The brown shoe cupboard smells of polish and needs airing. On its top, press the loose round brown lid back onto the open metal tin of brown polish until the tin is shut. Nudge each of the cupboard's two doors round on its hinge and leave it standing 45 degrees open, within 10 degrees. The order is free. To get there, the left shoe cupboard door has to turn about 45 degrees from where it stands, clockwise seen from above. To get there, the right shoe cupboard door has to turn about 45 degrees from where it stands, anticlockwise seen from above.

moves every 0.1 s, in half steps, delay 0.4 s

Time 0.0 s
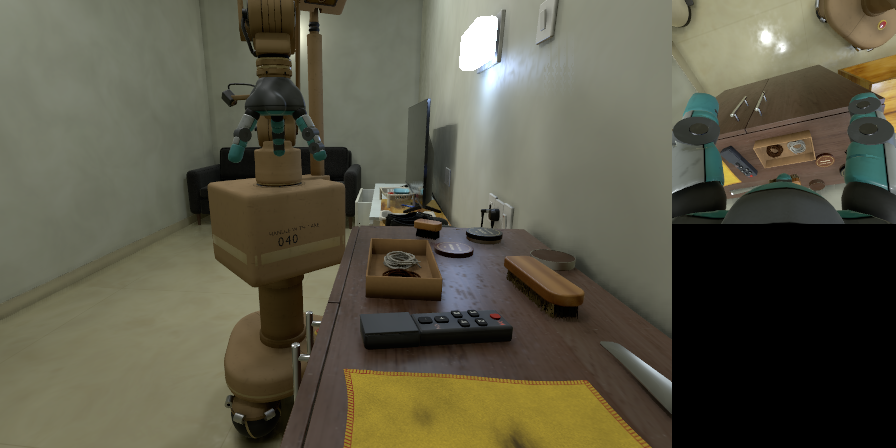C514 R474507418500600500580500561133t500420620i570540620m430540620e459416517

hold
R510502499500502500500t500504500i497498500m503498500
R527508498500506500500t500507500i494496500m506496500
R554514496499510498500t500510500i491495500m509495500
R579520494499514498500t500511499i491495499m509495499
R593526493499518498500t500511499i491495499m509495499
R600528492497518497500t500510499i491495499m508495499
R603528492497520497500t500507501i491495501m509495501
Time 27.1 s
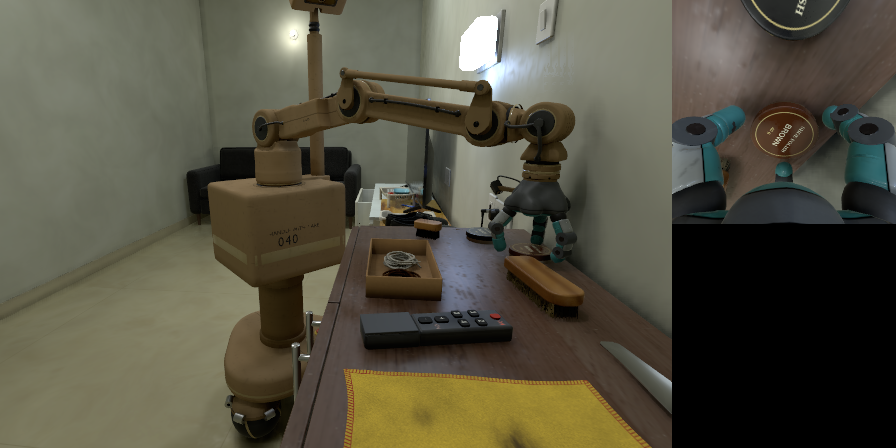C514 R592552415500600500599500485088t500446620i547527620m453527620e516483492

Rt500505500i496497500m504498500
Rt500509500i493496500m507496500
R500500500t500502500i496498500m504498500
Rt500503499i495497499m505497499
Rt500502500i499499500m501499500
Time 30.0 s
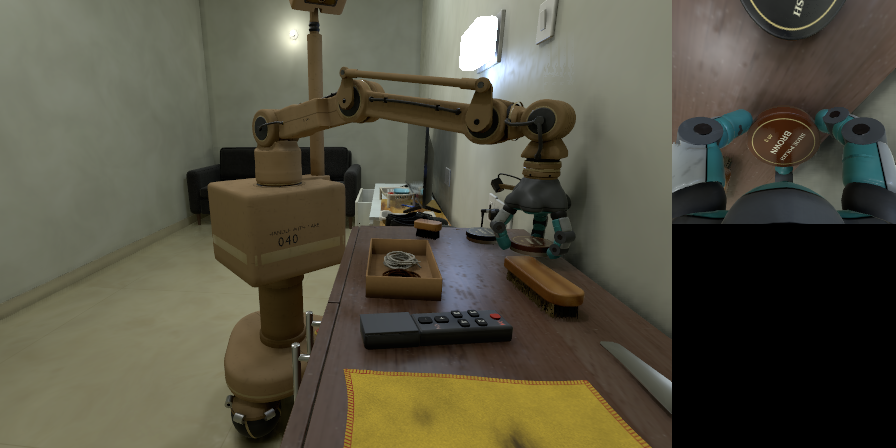C514 R592550415500600500599500485072t500453619i540523620m460523620e516482492

R498498501t500499500i501500500m499500500
hold
Rt500499500i501500500m499500500
Rt500499500i501501500m499501500
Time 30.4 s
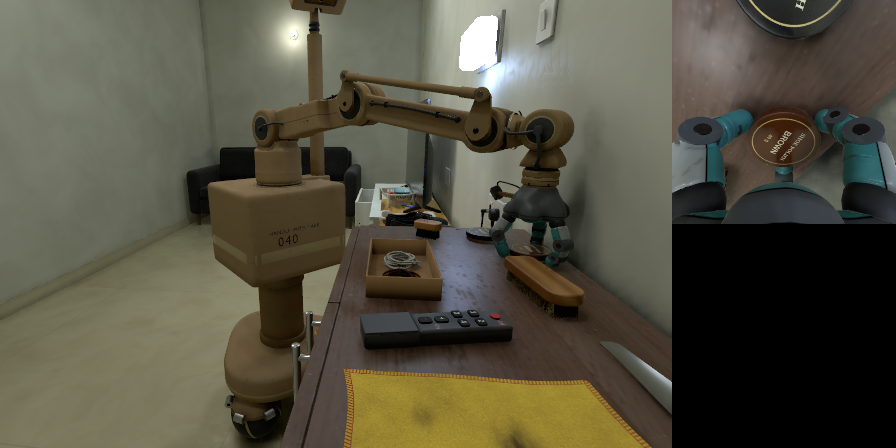C514 R592554415500600500599500485072t500453619i540523620m459523620e516484492

Rt500497500i503502500m497502500
Rt500496500
Rt500497500i503502500
R500494500
R500478500
R500458500t500502500i498499500m502499500
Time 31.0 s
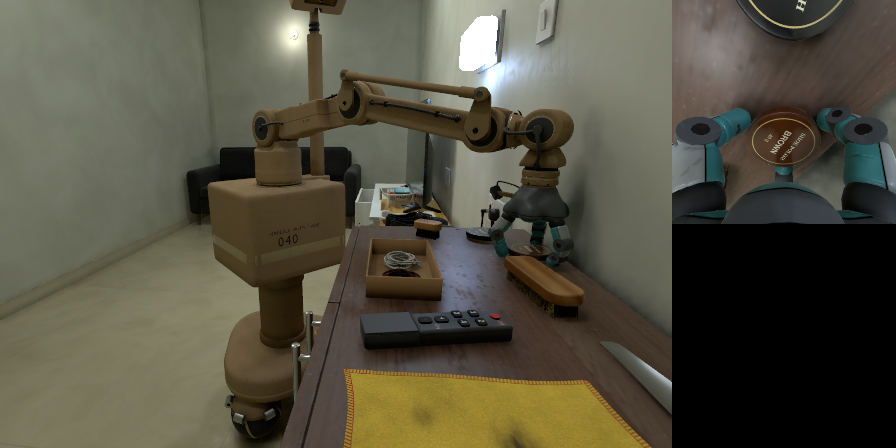C514 R592554415500600500599500485078t500451619i543525620m457525620e516484492

R497434500t500506500i495497500m505497500
R485422497499500498500t500509500i492495500m508495500
R450438487499500496500t500511500i490494500m510494500
R415464479501500492500t500512500i489494500m511494500
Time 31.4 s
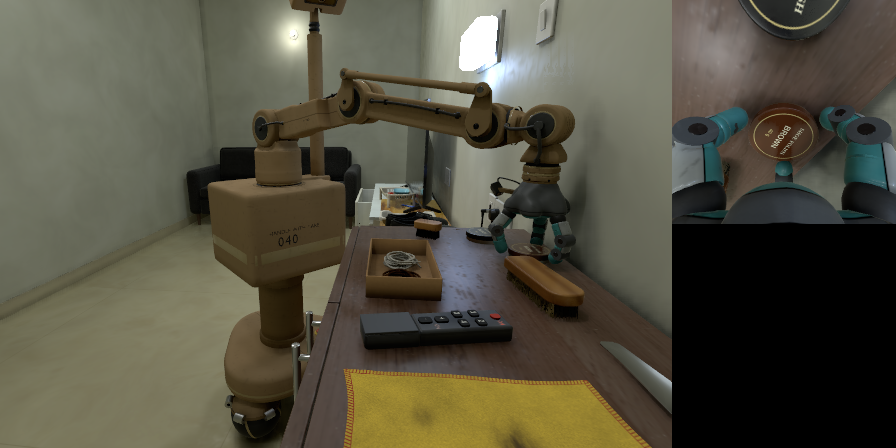C514 R592551415500600500599500485082t500449619i545526620m456526620e516483492

R399484475502500490500t500512500i489494500m511494500
R396494475501498492500t500512500i489494500m511494500
R396498475502498493500t500503499i496497498m504498498
R396498475502500493500t500509496i487492493m513493493
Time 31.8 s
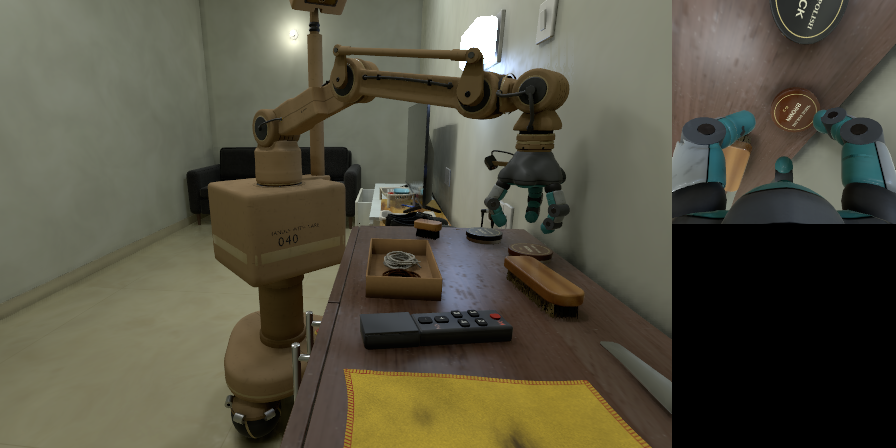C514 R585538413502600500599498485064t500458620i537521620m463521620e512470492

R397500474502500493500t500502500i497499500m502499500
R396500472501500492500t500503501i498499501m502499501
R395498473501500492500
R396498475501500492500t500506497i492495495m508495495
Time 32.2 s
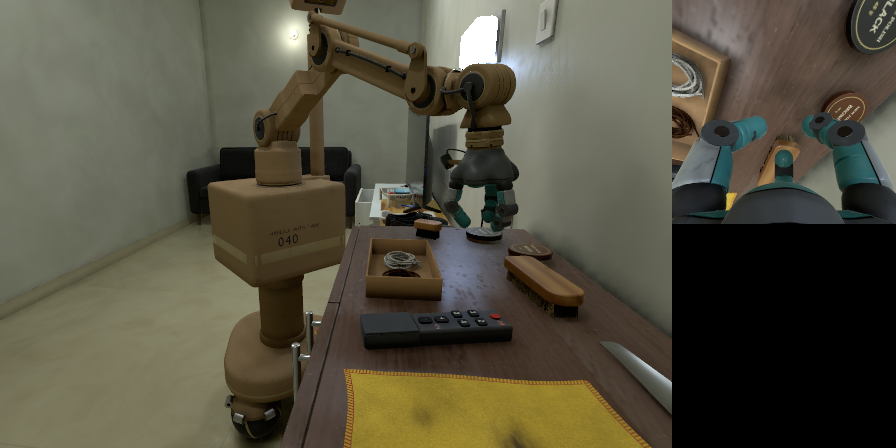C514 R562536408509600501599491485043t500469619i528516619m472516619e499453492

R396500475502498493500t500501500i499500500m500500501
R396500475502498493500t500504499i495497498m505497498
R397498474501500492500t500507497i491495495m509495495
R397498474501500492500t500499500i500500501m501500500
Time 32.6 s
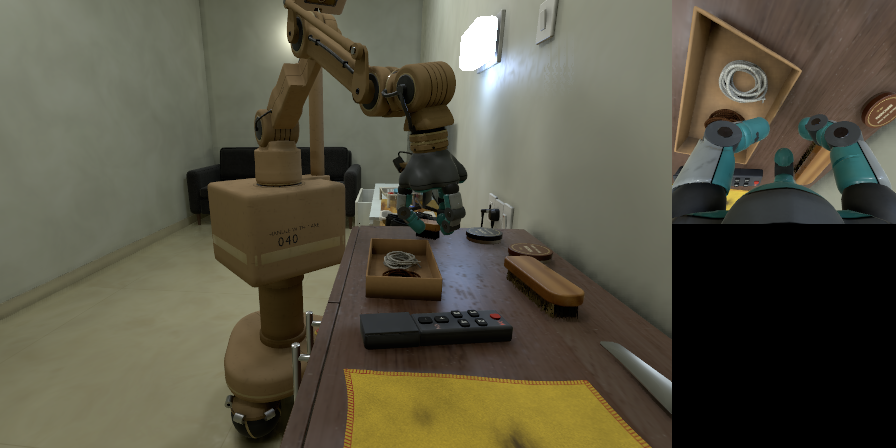C514 R540536402516599502598485486036t500472619i524514619m475514619e488445490

R395500473502500493500t500497502i504502503m496502503
R396500475504500492500i507504504m493504504
R396500475501500492500t500497502
R399504475501500492500
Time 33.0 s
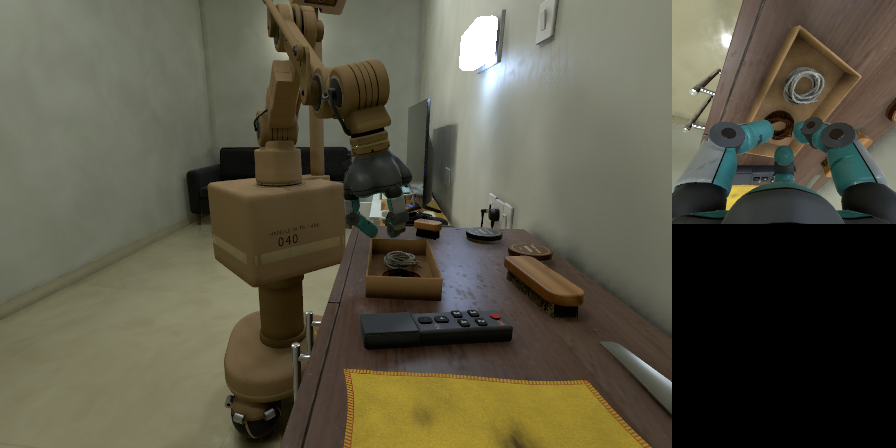C514 R517536396522598503597479486021t500478617i518510616m482510616e476442488

R408516477501500492500
R424528480501500494500
R455532490
R484530500
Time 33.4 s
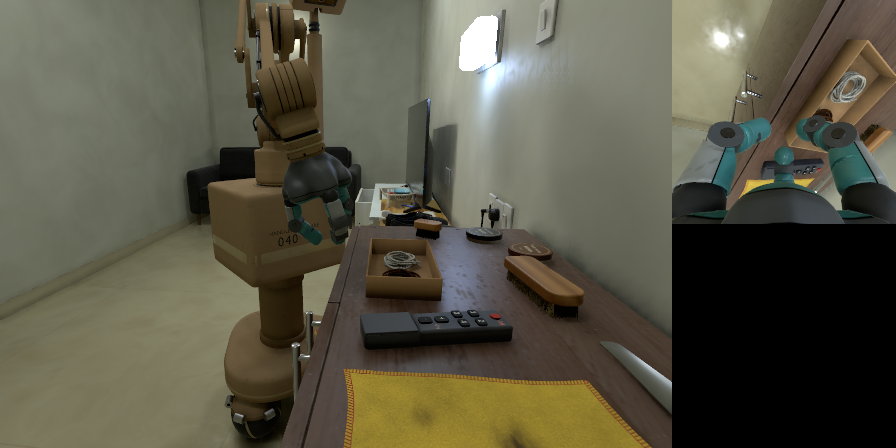C514 R495537390528596504595473486032t500473620i523513619m477513619e465442485

R498520501
R502508499
hold
hold
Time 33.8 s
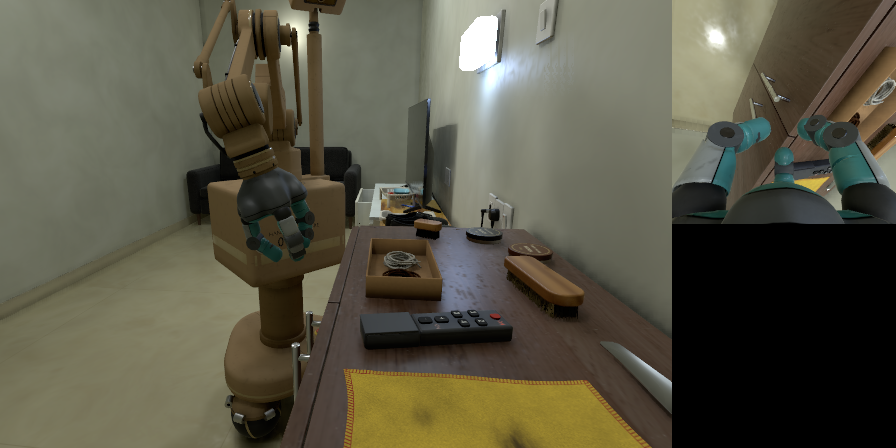C514 R482543387532595504594469486034t500473620i524514620m476514620e458446481

hold
R503516500
R508536501
R513558500
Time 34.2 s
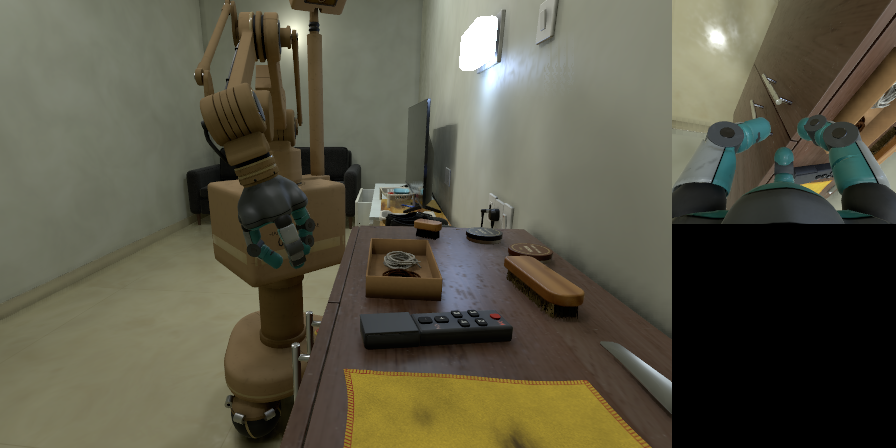C514 R482544387532595504594469486034t500473620i524514620m476514620e458448480

R513570500
R514574498
R513568500
R511556501
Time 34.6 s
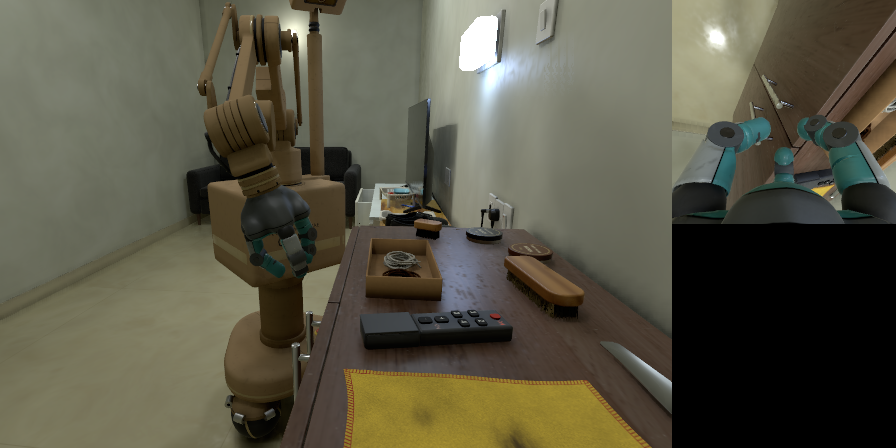C514 R483550387532595504594469486034t500473620i524514620m476514620e458450479

R507546499t500502500i499499500m501499500
R504538499t500505500i496498500m504498500
R504530499t500505500
R503518500t500506500i496497500m504497500
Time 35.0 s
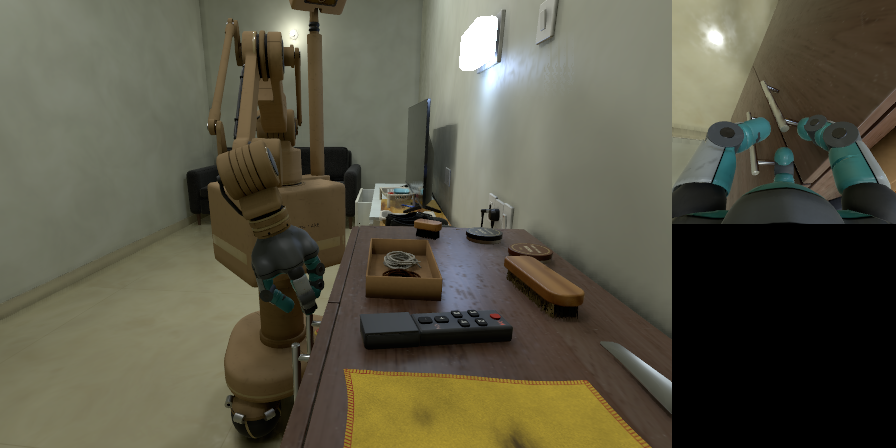C514 R486565386532595504594469486034t500473620i524514620m476514620e460459474

Rt500506500i494497503m505497502
Rt500506500i494497503m506497503
Rt500506500i493496501m507496502
Rt500506499i493496498m507496499
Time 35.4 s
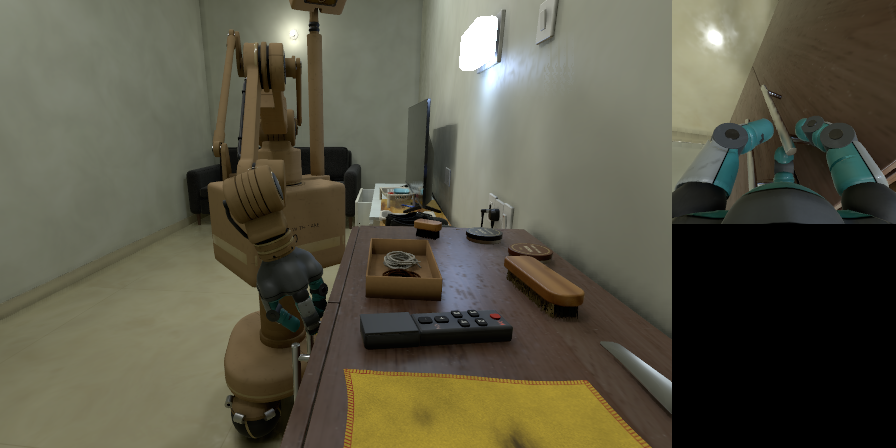C514 R487573386532595504594469486027t500477620i521512620m479512620e461465471

Rt500506499i494496497
Rt500506499m505497497
Rt500505499i501500500m499500500
Rt500506495i491495494m509495494
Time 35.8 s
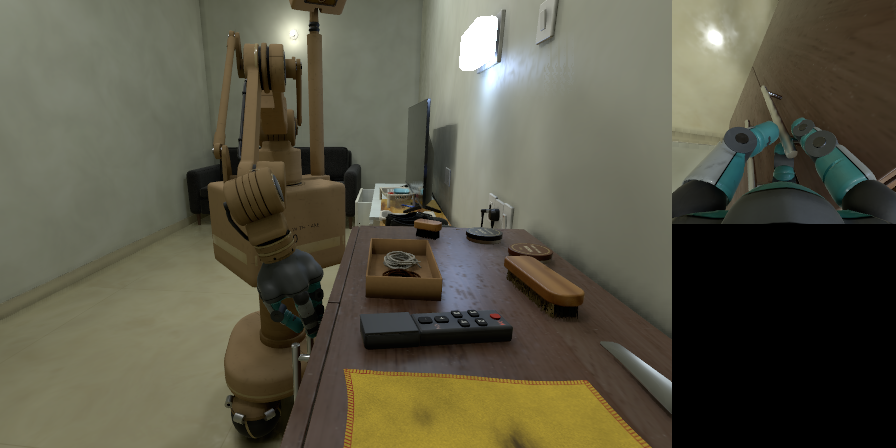C514 R487573386531595504594469486017t500483620i517510623m483510624e461465471

Rt500513489i480488484m520489485
R494498502500502500500t500517483i473484473m527484474
R482498507500506500500t500517485i474485474m526485475
R465496514500510500500t500515487i474485474
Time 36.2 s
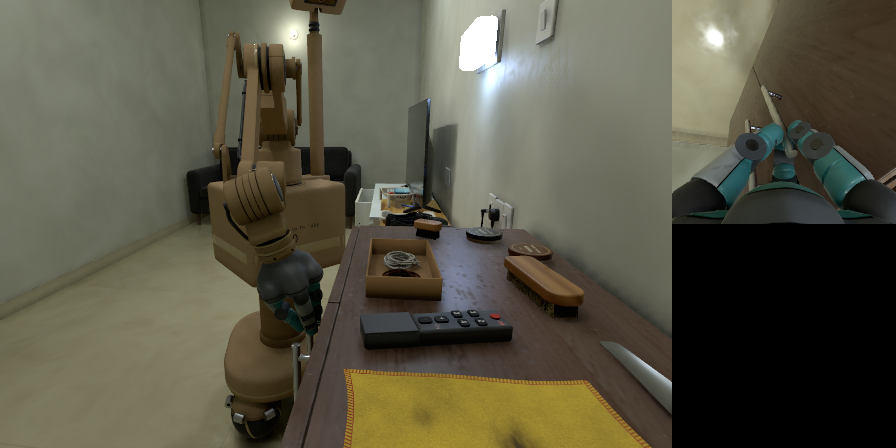C514 R487573386531595504594469486009t500488620i514508622m486508622e461465471

R447496521502516499500t500514488m525486476
R431496529502522499500i473485474m525486476
R416496536500526500500m525486476
R409496544500528500500
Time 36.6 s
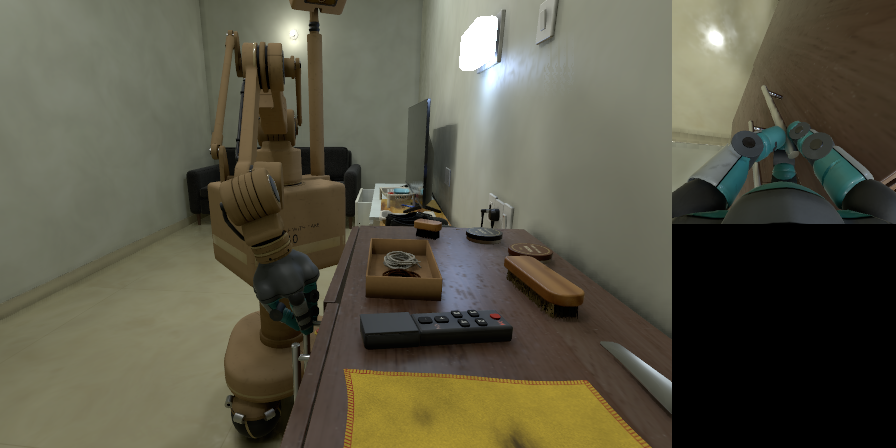C514 R485574387532595503594469483004t500491617i513508622m489507621e460465471

R407496551500530500500
R410496557501532502500
R412496563501532502500t500512490i475486476m523488479
R417498569500532500500t500510492i477487479m521490482
